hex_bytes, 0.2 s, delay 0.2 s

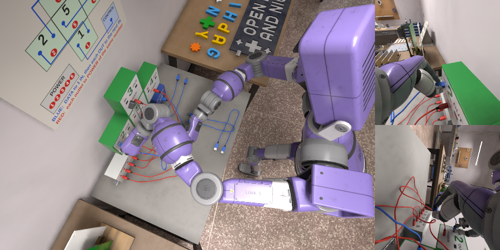R -55 938 295, -86 50 -13, 12 -5 -99, 3, tips 15 34 124, 16 59 126, 7 45 63, -10 43 56. L -253 839 235, -50 86 13, 34 6 94, 3, tips 14 -33 124, 16 -57 126, 7 -45 62, -10 -43 55. Base. Camera 1094, -1 93 36, 100 1 0

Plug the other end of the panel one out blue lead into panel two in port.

800800800800800800FFF800800800800800800800800800800800800800800800800800800E3A80082F8027FD7C780180080080D800807813800800800
